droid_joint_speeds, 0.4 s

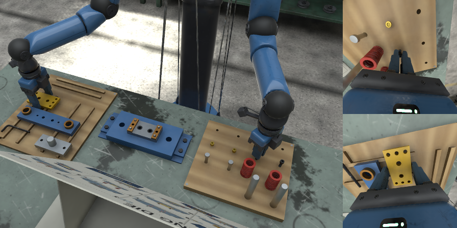R joints 38 18 71 0 -88 -121, 444 -500 16, 0 0 -100, -99 13 0, 64. L joints 10 15 79 0 -93 41, 521 295 37, 0 0 -100, -78 62 0, 11. Torso joints 825. Base. Camera 1111 138 842, -64 -14 -75, -22 98 1

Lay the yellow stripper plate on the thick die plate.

[0.00, -0.01, 0.05, 0.00, -0.05, 0.00, 0.49, 0.00, 0.00, 0.00, 0.00, 0.00, 0.00, 1.00, 0.000, 0.000, 0.000, 0.000]
